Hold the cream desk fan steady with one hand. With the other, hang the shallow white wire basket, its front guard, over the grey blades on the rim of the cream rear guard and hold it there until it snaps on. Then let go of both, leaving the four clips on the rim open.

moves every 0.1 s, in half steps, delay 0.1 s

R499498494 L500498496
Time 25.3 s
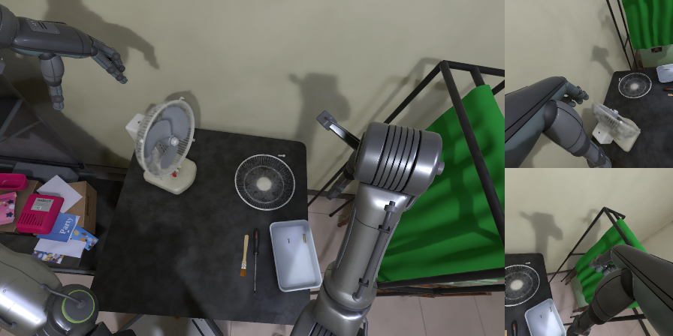C562 R566615309500600500576500565114t518487647i525624648m505625649r485625645l467623622e543624233 L428617352500600500424500435114t518513647i525376648m505376649r485375645l467377622e351613299

R499496494 L500494496
R500486496e496486500 L500486496e502488502
R500474496e496472500 L500472496e502476504
R499456494e496458500 L500456496e501462506
R499444494e494444501 L500444496e502446502
R499432494e490428497 L499432494e505430491
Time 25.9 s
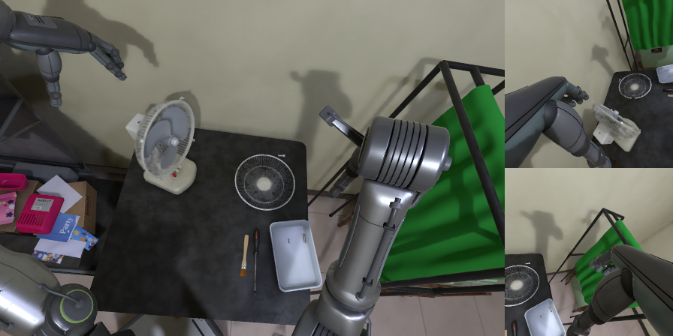C562 R566612309500600500576500565114t518487647i525624648m505625649r485625645l467623622e543620233 L428614352500600500424500435114t518513647i525376648m505376649r485375645l467377622e351609299

R500430496e487424495 L499430494e507426489
R499432494e490428497 L499432494e505432493
R499438494e494436499 L500438496e504440500
R500442496e496440500 L500440498e502442502
R500442498e496440500 L500440498e502442502
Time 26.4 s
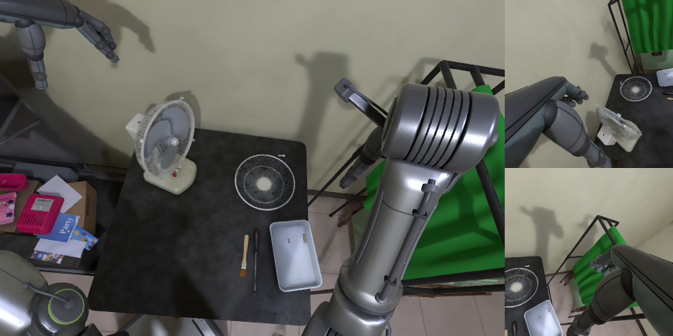C562 R566599308500600500576500565114t518487647i525624648m505625649r485625645l467623622e542607233 L428601352500600500424500435114t518513647i525376648m505376649r485375645l467377622e351596297

R500442496e496440500 L500440496e502442504
R499440494e496440500 L499440494e502442504
R499440494e496440500 L499440494e502444504
R499442494e496442502 L500442496e501446506
R500442496e496440500 L500440496e503444506
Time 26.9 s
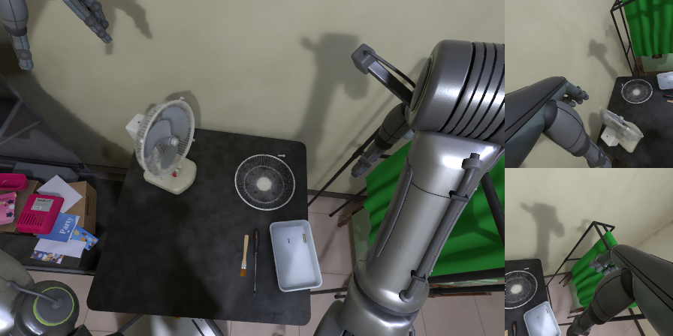C562 R566588309500600500576500565114t518487647i525624648m505625649r485625645l467623622e542595233 L428589352500600500424500435114t518513647i525376648m505376649r485375645l467377622e351584297

R500440496e496440500 L500440496e502442504
R500440496e496440500 L500438496e502442504
R499440494e496440502 L499440494e501444506
R499446492e500448504 L499444494e499452512
R499456494e503460506 L500456496e498464518
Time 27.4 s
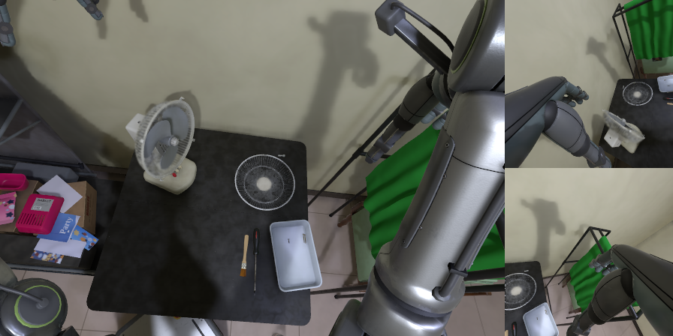C562 R566576309500600500576500565114t518487647i525624648m505625649r485625645l467623622e543584233 L428578352500600500424500435114t518513647i525376648m505376649r485375645l467377622e351573297

R500470496e501472506 L500470496e498476516
R500484496 Le501488510
L500492496
hold
hold
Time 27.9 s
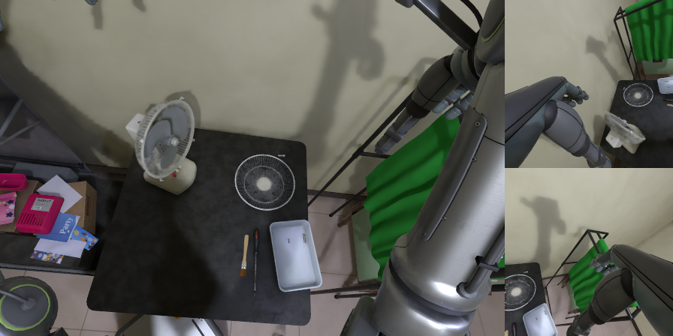C562 R566571309500600500576500565114t518487647i525624648m505625649r485625645l467623622e544579233 L428572352500600500424500435114t518513647i525376648m505376649r485375645l467377622e350568299

hold
Lr500501500
Li501500500m501500500r500521501l500506503
Li502500500m502500500r501557487l503537507
Li503500500m502500500r503574452l508570486
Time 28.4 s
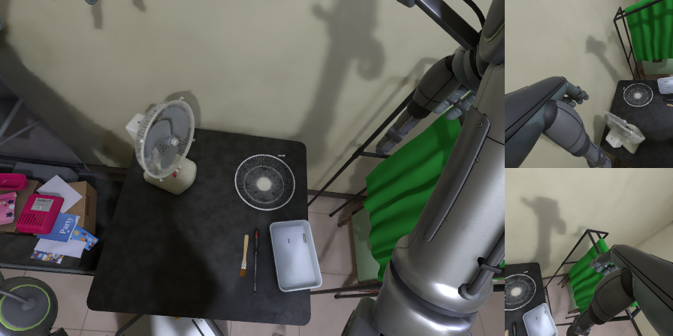C562 R566570309500600500576500565114t518487647i525624648m505625649r485625645l467623622e543579233 L428572352500600500424500435114t518513647i525376648m505376649r485379645l467378623e351568299

Lm502500500r503552439l508568453
Lr502520450l504537445
Lr501502478l502508462
Ll501500489
Lr500500497l501500498
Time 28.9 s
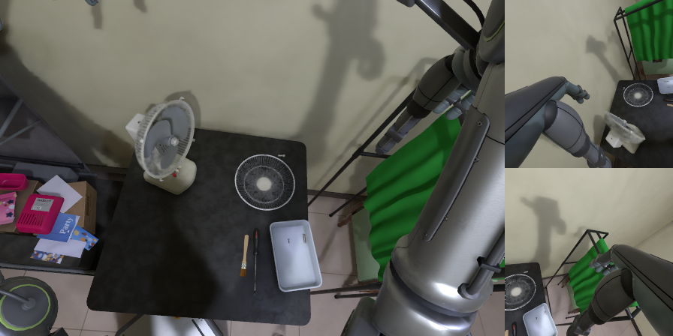C562 R566570309500600500576500565114t518487647i525624648m505625649r485625645l467623622e543579233 L428572352500600500424500435114t518513647i528376648m508376649r488452582l474454576e351568299

Rr500499500 Ll500500498
Ri501500500m501500500r500479501l500494503 Ll500500498
Ri502500500m502500500r501444487l503463507 Ll500500498
Ri503500500m502500500r503426452l508430486 Ll500499499
Rm502500500r503448439l508432453
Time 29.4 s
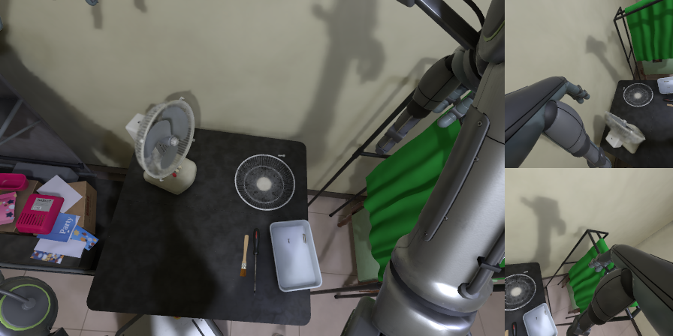C562 R566570309500600500576500565114t518487647i526624649m506625649r486585640l468600630e543579233 L428572352500600500424500435114t518513647i528376648m508376649r488452579l475454572e351568299

Rr502479453l504463445
Rr501498480l501492462
Rr500499496l501500489
Rr500500495l501500495 L500500496t500499501i500504501m500501500
Rr500500497l501500498 L511524495502510502500t500495501i500507501m500505500
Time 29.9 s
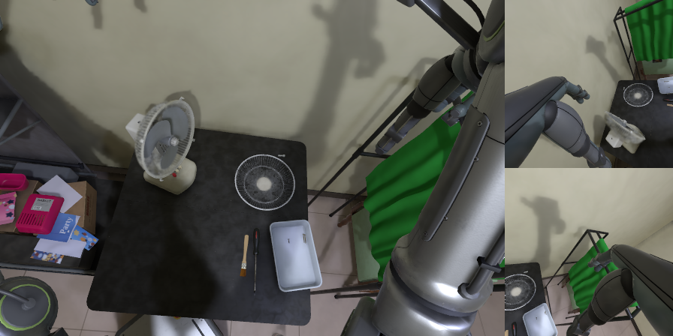C562 R566570309500600500576500565114t518487647i528624648m508625649r488547583l475545574e543579233 L428572352500600500424500435114t518513647i528376648m508376649r488452579l474453571e351568299

L526552495507520505500t500492501i500510500m500508500
Rr500500498l500501500 L542580495509530509500t500489501i500510500m500510500
Rl500501500 L554596497512536513500t500490501i500510500m500511500
L564602494514540514500t500493500i500510500m500511500e530594597
L568602492516542516500i500511500m500511500e540596598
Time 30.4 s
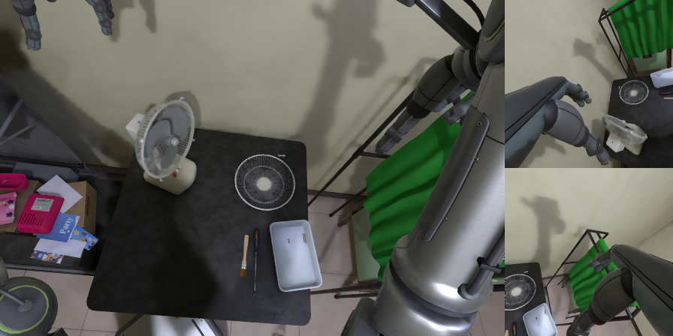C562 R566570309500600500576500565114t518487647i528624648m508625649r488547579l475547571e543579233 L434584353495600505415499448092t518500650i528392649m507389649r488452579l474453571e351578309

L571600487518544516500t500499498i500511500m500511500e552602600
R499498492 L573598487520544516500t500496499i500511500m500511500e562604597
L573600487522544515500t500492500i500511500m500511500
L571600487522542517500t500490500i500511500m500511500
L567602488522542517500t500489500i500511500m500511500
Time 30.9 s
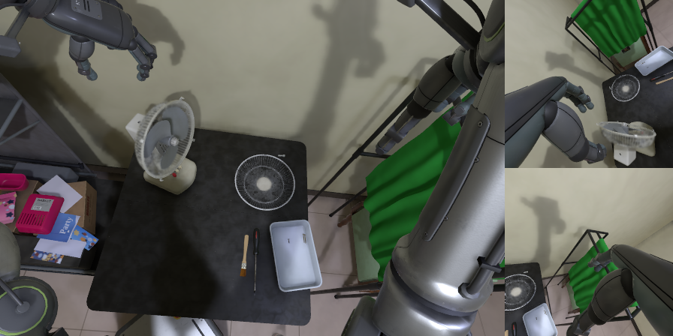C562 R566570309500600500576500565114t518487647i528624648m508625649r488547579l475547571e544579233 L448605352488597521404493475068t518493648i528409649m507406649r488452579l474453571e360597327

L567602486522542517500t500489500i500511500m500511500
L563602486522542517500t500488500i500506500m500511500
L561604485520544516500t500489500i500505500m500505500
L556606483520544516500t500489500m500504500
L552610484520544516500t500489500m500502500
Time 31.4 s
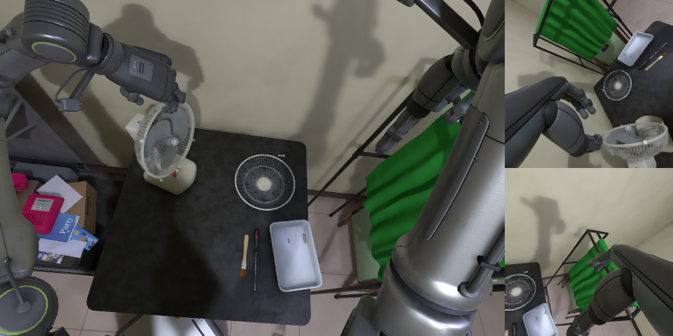C562 R566570309500600500576500565114t518487647i528624648m508625649r488547579l475547571e543579233 L461626352485591539401483502038t518476648i528421649m507420649r488452579l474453571e374616340

L548614484520544516500t500494499i500504499m500505499r500500499l501500499
L546618482520544516500t499500500i500500499m500501500r500501500l501500500
L542622481518544516500t499500500i500499500r500501500
L538624481518544516500t500496500i500501500m500501500r500500501
L534628480518544516500t502480495i499509498m500509497r500499497l500500498
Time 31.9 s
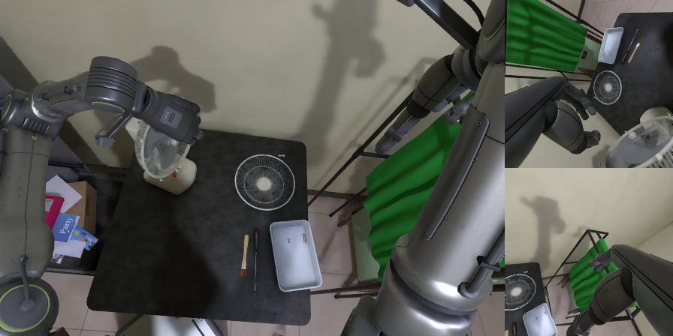C562 R566570309500600500576500565114t518487647i528624648m508625649r488547579l475547571e543579233 L470649350489583555409470528029t518470648i528423649m507423649r488453579l475453571e387639345

L530630478518546516500t500499500i500499500m500499500r500499500l499500500
L526634479518546516500t500502501i500497501l500500501
L523638477516546516500l500500501
L521640477516544516500t500503501
L521642477516544516500
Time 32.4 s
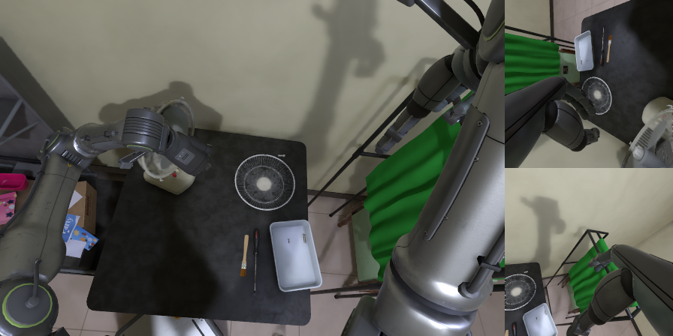C562 R566570309500600500576500565114t518487647i528624648m508625649r488547579l475547571e543579233 L477676347499575566425456549025t518466648i528423649m507422649r488452579l474453571e396668340

L524640481518544516500
L528638484518546516500
L535632488520544516500
L541626491520544516500
L547618492522542517500
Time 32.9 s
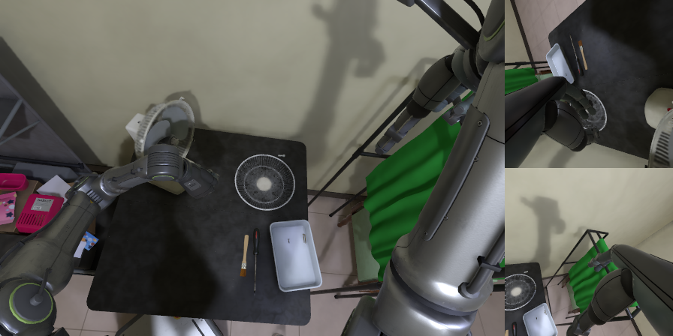C562 R566570309500600500576500565114t518487647i528624648m508625649r488547579l475547571e543579233 L483703345513567573448442563026t518466648i528423649m507422649r488452579l474453571e403700323

L554612495523542519500
L560606495523542521500
L564600494521542522500
L568592492519542524500
L569586490517542526500
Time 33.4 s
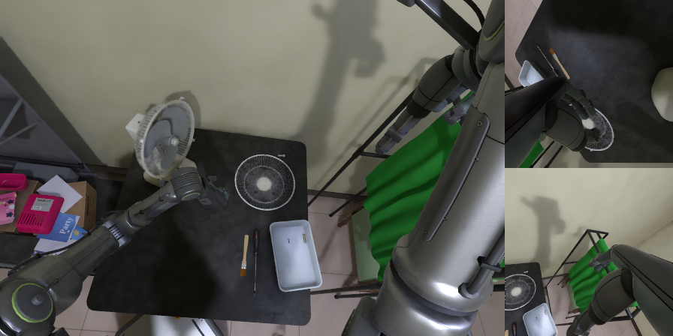C562 R566570309500600500576500565114t518487647i528624648m508625649r488547579l475547571e543579233 L495725345527559576476428565026t518466648i528423649m507422649r488452579l474453571e417721299

L573578485517542526500
L574574483515540526500
L576568479515540526500
L576566479513540527500
L574560479511540525500
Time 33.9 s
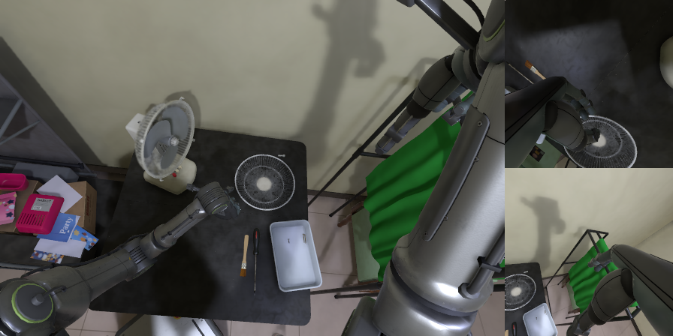C562 R566570309500600500576500565114t518487647i528624648m508625649r488547579l475547571e543579233 L510741343537557573507419559026t518466648i528423649m507422649r488452579l474453571e434729281

L570556481511538523500
L563552488508530519500
L554550495508524515500
L536536500
L520520500502508504500
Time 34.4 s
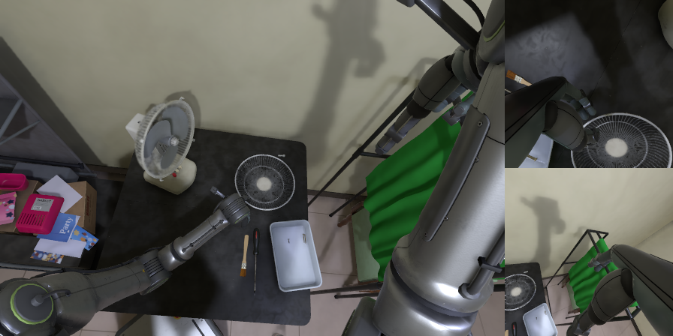C562 R566570309500600500576500565114t518487647i528624648m508625649r488547579l475547571e543579233 L523753340545559568531419549026t518466648i528423649m507422649r488452579l474453571e447729272

hold
hold
hold
hold
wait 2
L500494498
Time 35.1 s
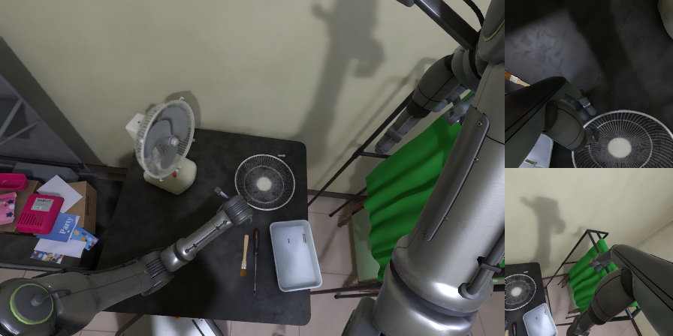C562 R566570309500600500576500565114t518487647i528624648m508625649r488547579l475547571e543579234 L524755340546559567533419548026t518466648i528423649m507422649r488452579l474453571e449729271

hold
hold
hold
L506510501
L515524506
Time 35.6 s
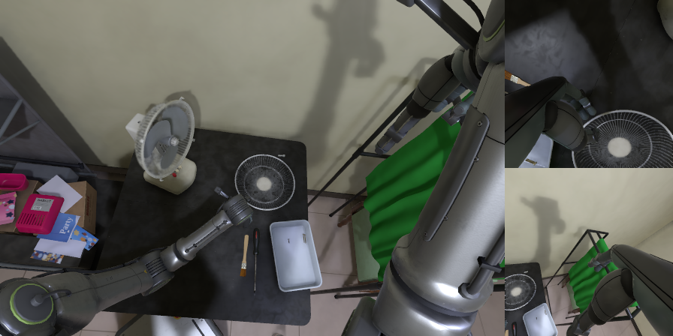C562 R566570309500600500576500565114t518487647i528624648m508625649r488547579l475547571e543579233 L524755340546559567533419548026t518466648i528423649m507422649r488452579l474453571e449729271

L520538512
L522542515
L520540516
L516534514
L509522509
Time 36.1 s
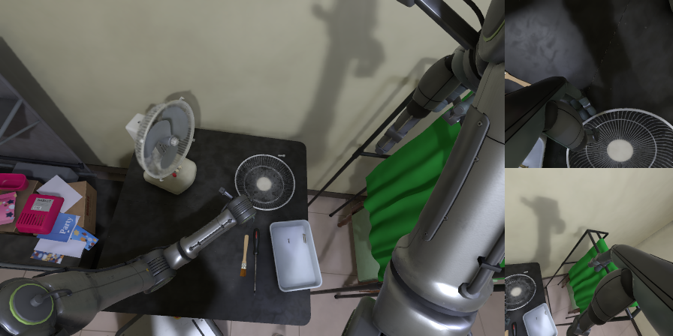C562 R566570309500600500576500565114t518487647i528624648m508625649r488547579l475547571e543579234 L528762343545559567533419548026t518466648i528423649m507422649r488452579l474453571e450728273

hold
L500502500
Lt500498500i500503500m500501501
Lt500494500i500506500m500504501
hold
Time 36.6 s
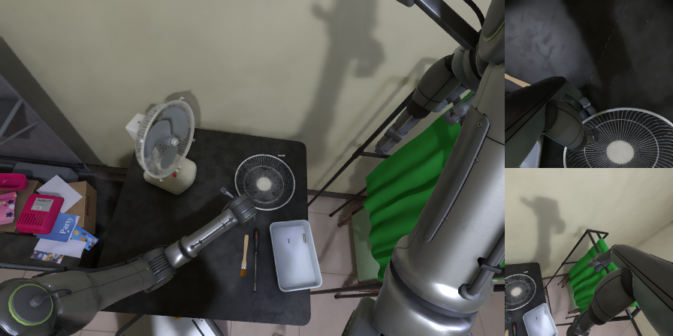C562 R566570309500600500576500565114t518487647i528624648m508625649r488547579l475547571e543579234 L529765344546559567533419549023t518465648i528424650m507424649r488452579l474453571e451727273

Lt500495500i500506500m500505500
Lt500496500i500500499m500506499
Lt500496500m500506499
Lt500496500m500505500
Lt500496500m500499500
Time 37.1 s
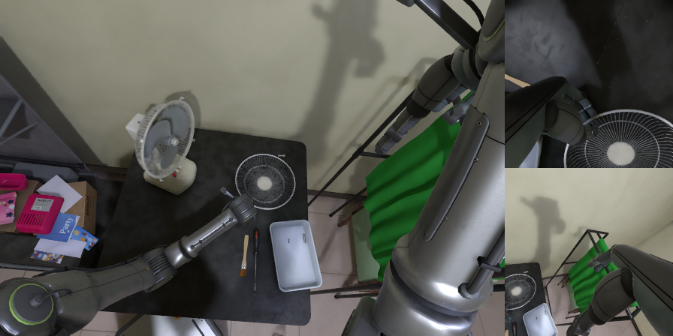C562 R566570309500600500576500565114t518487647i528624648m508625649r488547579l475547571e543579234 L529765344546559567533419548010t518457648i528428649m507432649r488452579l474453571e451727273

Lt500496500i500499501m500499500
Lt499495500
Lt500493498i500502500m500504499
L500498498t502478491i498511496m499512495r500500497l501500497
Lt505465482i497518493m499518491
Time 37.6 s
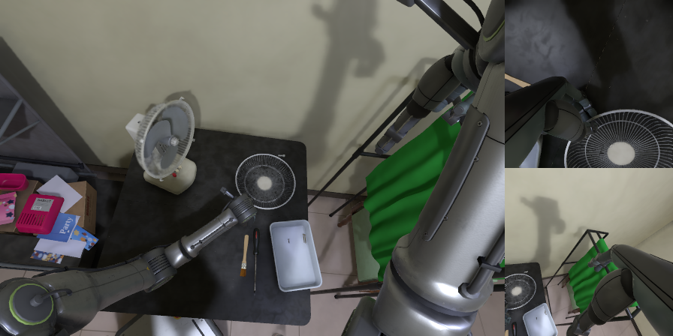C562 R566570309500600500576500565114t518487647i528624648m508625649r488547579l475547571e543579234 L529765344546559567533419548006t518453648i528427649m507432649r488452579l474453571e451727274

Lt505461479i497517493m499521489r500500496
Li498515494m498522488r500500497l501499497
Lt505465481i498516493r500500497
Li498517493m504518490r500500497l501499497
Lt501465481m498519489r500500497l500500497
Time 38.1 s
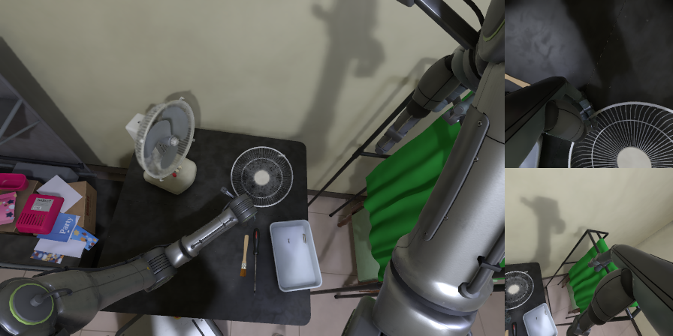C562 R566570309500600500576500565114t518487647i528624648m508625649r488547579l475547571e543579234 L529765344546559567533419549000t521449646i527432648m509435649r488452573l475452566e451727274

hold
Lr500499497l500500497
hold
R506510501504496502500t500503501i500494501m500497500 L500486496t499466481r500499497l500499498
R520532516510488503500t500507501i500491501m500493500 L500466496500500498500
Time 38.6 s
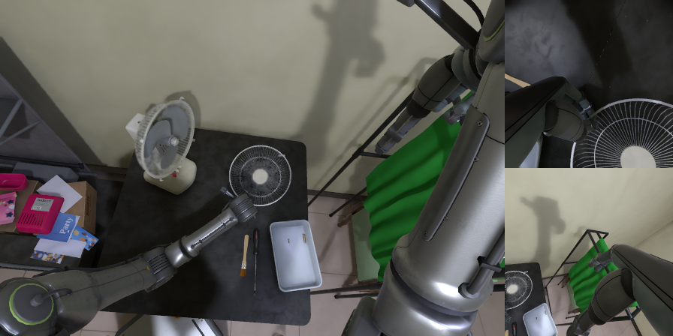C562 R566570309500600500576500565114t518487647i528624649m508625649r488547579l475547571e543579233 L529765345546559567533419549000t522449646i527431648m509435649r489451569l475452562e451727274

R534558532517478504500t500510501i500489500m500490500 L501446492496498497500r499499498l500499499
R541578541521472508500t500511500i500489500m500489500 L501432488489498493500
R542588545523466507500t500510500i500490500m500489500 L502430480485496490500
R538594544527464509500t500509500i500496500m500495500 L497434472480496488500t498466482r500498499l500499499
R529594539529462509500t500505500i500497500m500495500 L496442466476494485500
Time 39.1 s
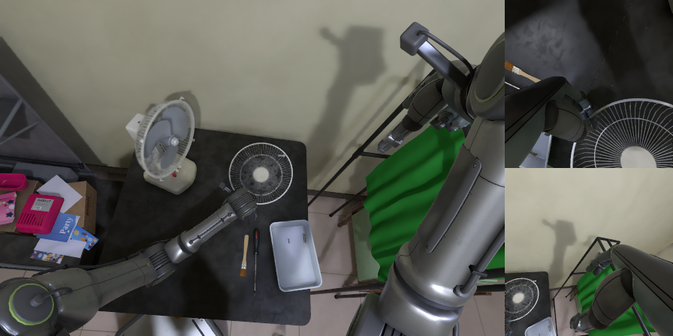C562 R572583317496599511565494576088t518502648i528607649m507610649r488547579l475547571e552593235 L529755342547561563530421554000t522449646i527431648m509435649r488450567l474451561e451726277

R522596532529462509500t500504500m500498500 L493448463474494485500
R515594526531460506500t500517500i500491500m500490499r500501497l500500498 L493452463472494483500t497466482
R509592523531460506500t500501500i500499500m500498500r500501500l500499500 L491454461470494484500
R502588520531460504500t500508500i500496500m500495500r500500499l500500499 L489452461470494484500
R496582517531462504500t500492500i500504500m500503501r500500502l500500501 L487450461470494486500
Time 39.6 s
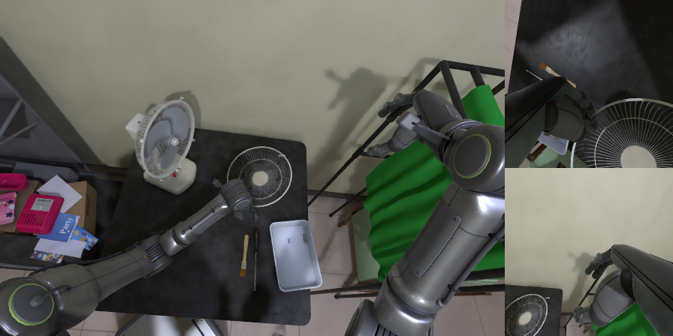C562 R576602325487595528543480588071t518513648i528602649m507603649r488548577l475546570e564619233 L528745335551567553519431569000t522449647i527432648m509435649r488449566l474450560e448725283

R489580511531462504500r500500501 L485444461470494486500t496467482
R485578508531462504500 L483436462470494486500
R484576504533462504500 L483428462470494484500
R482574502533462504500 L483422462472492483500
R480572500535464504500 L483416462472492483500
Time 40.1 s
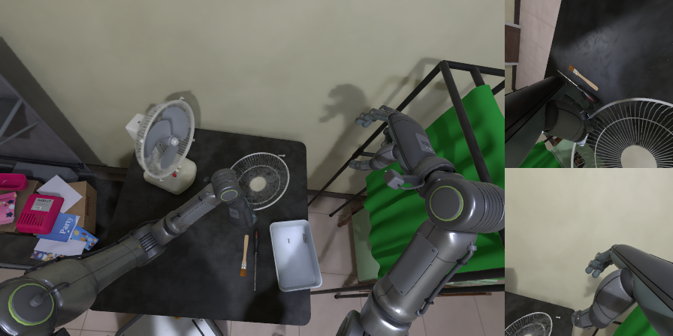C562 R573618329475587542519462590080t518507648i528604649m507605650r488548579l474547571e568642229 L526734327556572542509445583000t521449646i527432648m509435649r488449566l474450560e442723291

R480572498535464504500 L483412462472492483500t495467482i498516493
R482574498535466506500 L485408461470492486500
R481578496537466506500 L489408461470492486500
R483586494537468506500 L493408461470492486500
R485596492537468506500 L493410459470492486500
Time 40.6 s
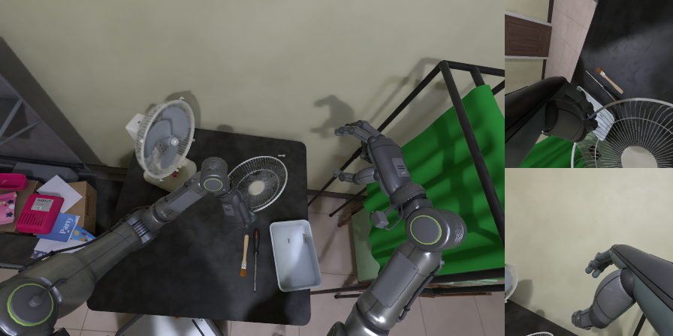C562 R568632330462575554499442581080t518507648i528604649m507605650r488548579l474547571e568662223 L523717320561573531498462592000t521449646i527432648m509435649r488449566l474450560e436718302

R486608486537466506500 L495412458470494487500t494467482m497519488
R487620477535466506500 L495416460470494487500
R488628467535466506500 L497424462473496489500
R489630459535466508500 L496434466475496491500
R488626449537468508500 L496444470477498495500
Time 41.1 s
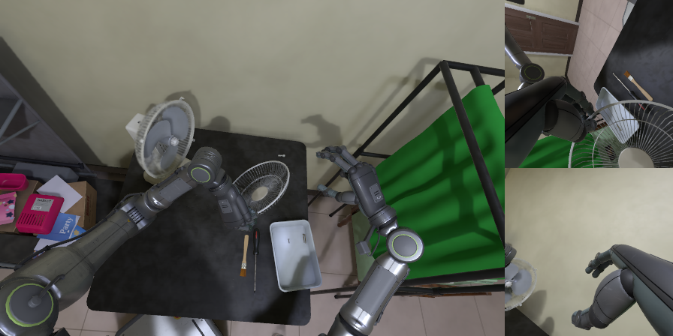C562 R565654327446560559484424563080t518507648i528604649m507605650r488548579l474547571e565679216 L522701312566573519492481598000t519449646i526431648m506436648r488449566l474450560e432712311

R487618443539470509500 L497452474481498494500t495468483
R486608437539474509500 L500462480487500495500
R486596435542476511500 L498476486494500497500
R487584439542482511500
R485572445540486511500 L499494494
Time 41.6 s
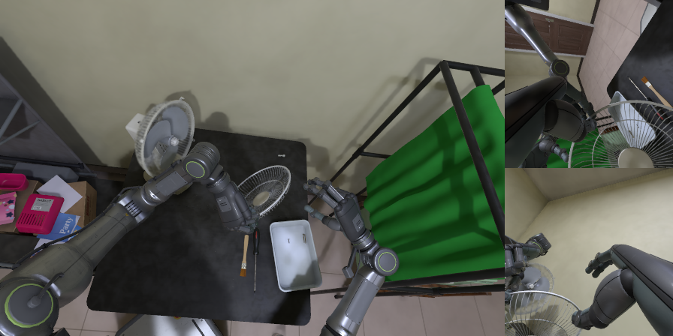C562 R562676316432539562480409536080t518507648i528604649m507605650r488548579l474547571e561692209 L522693308568573512490492599000t519449646i526431648m506436648r488449566l474450560e431708315

R481558458535490510500
R475546473529492507500 Lt494468483m500519488
R474530485521494504500
R481516492
hold
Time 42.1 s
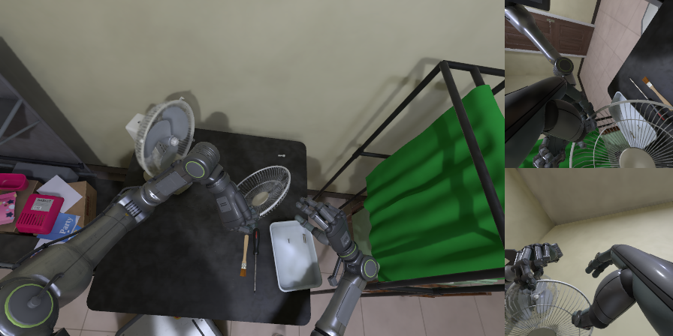C562 R558686310427521564484402514080t518507648i528604649m507605650r488548579l474547571e557696207 L522693308568573512490493599000t519449646i526432647m507435648r488449566l474450560e431708315

hold
Lt493468483
R498498496
R496498497
R490500503502498502500
R483504510502496504500i500499500m500499500
